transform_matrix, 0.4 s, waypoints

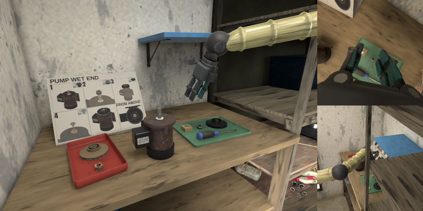R 918 -239 182, 45 2 -89, 4 -100 0, 45. Camera 392 316 365, 79 -54 -30, -57 -82 -3
matrix: 0.894 0.037 0.447 0.918 0.032 -0.999 0.018 -0.239 0.447 -0.001 -0.894 0.182; gripper: 0.045

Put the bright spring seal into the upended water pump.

matrix: 0.887 -0.063 0.458 0.920 -0.055 -0.998 -0.029 -0.280 0.459 0.001 -0.889 0.074
